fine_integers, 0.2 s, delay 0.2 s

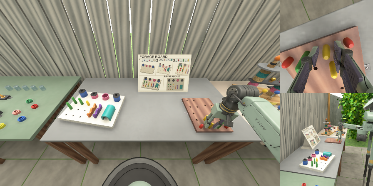R 525 -409 45, 0 0 -100, 34 94 0, 33. Base. Head 0 42. Camera 239 0 554, 74 0 -67, 0 -100 0
52517,-40949,4516,-5425,-30936,21,3311,0,0,0,3,7408

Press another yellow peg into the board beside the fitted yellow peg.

52528,-40946,3787,-5428,-30945,30,10,8,-16,-2,25,7407
